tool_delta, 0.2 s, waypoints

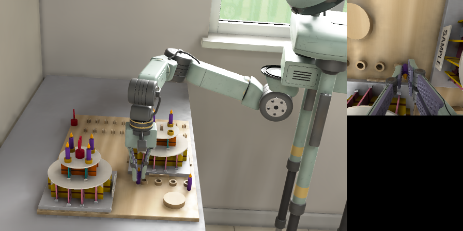R -46 719 1131, 0 100 0, -100 0 -10, 10. Camera 1570, 3 43 90, 100 -7 0

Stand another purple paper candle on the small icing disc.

R500500495500500500499
